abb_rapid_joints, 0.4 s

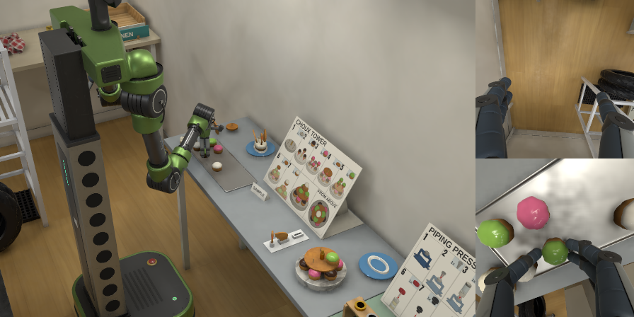R joints -36 5 109 20 -79 152, 430 81 30, 0 0 -100, -39 -92 0, 37, tips 0 -28 146, 12 25 147, -12 27 147. L joints 72 31 76 -42 -115 -88, 181 759 57, 0 0 -100, -100 0 0, 126, tips 0 75 145, 12 -74 147, -12 -74 147. Torso joints 575. Base. Camera -483 -1918 1444, 39 73 -55, 88 -48 -1
T_ROB_R: MoveAbsJ [-36.2,5.0,109.5,19.6,-79.1,151.6], vmax, fine, tool0;
T_ROB_R: g_MoveTo 37.2;
T_ROB_R: Set_thumb [0.0,-28.5,145.5];
T_ROB_R: Set_index [11.5,25.0,146.8];
T_ROB_R: Set_middle [-11.5,26.8,147.1];
T_ROB_L: MoveAbsJ [72.3,31.0,76.4,-42.3,-114.5,-88.1], vmax, fine, tool0;
T_ROB_L: g_MoveTo 126.1;
T_ROB_L: Set_thumb [0.0,75.2,145.4];
T_ROB_L: Set_index [11.5,-74.1,146.5];
T_ROB_L: Set_middle [-11.5,-74.1,146.5];
Set_torso [575.1];
Set_base [0.0,0.0,0.0];

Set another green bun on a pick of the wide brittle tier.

T_ROB_R: MoveAbsJ [-35.3,5.7,113.3,19.3,-83.5,153.3], vmax, fine, tool0;
T_ROB_R: g_MoveTo 20.6;
T_ROB_R: Set_thumb [0.0,-23.8,144.5];
T_ROB_R: Set_index [11.5,23.6,145.8];
T_ROB_R: Set_middle [-11.5,23.7,145.8];
Set_base [-0.1,0.0,0.0];
